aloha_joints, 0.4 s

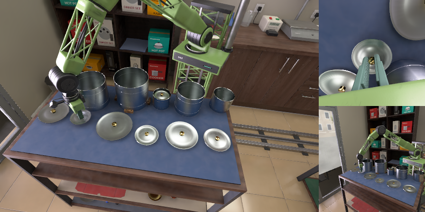R joints 18 54 89 0 37 -1, 918 -275 928, 0 0 -100, -29 -96 0, 15. Torso joints 755. Base. Camera 1209 311 1610, -62 -31 -72, -50 86 6
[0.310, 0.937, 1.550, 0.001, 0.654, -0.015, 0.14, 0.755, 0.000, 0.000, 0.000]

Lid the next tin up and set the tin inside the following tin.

[0.298, 0.820, 1.600, 0.001, 0.720, 0.030, 0.00, 0.755, 0.000, 0.000, 0.000]
